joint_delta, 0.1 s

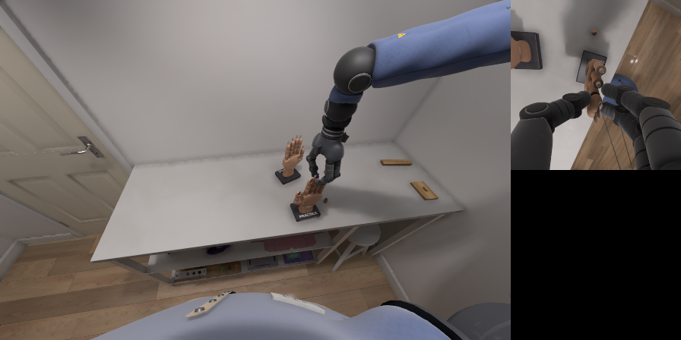R joints 125 42 -124 132 -69 17 -33, 550 -220 1119, -8 -3 -100, -88 -47 9, 13, tips 0 -18 177, 15 17 178, -15 17 177. Torso joints 795. Base. Camera 135 -3 1609, 67 3 -75, 4 -100 0

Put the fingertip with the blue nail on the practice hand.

R497500499499501496499497t500501499i500500500m500497500 B500500500
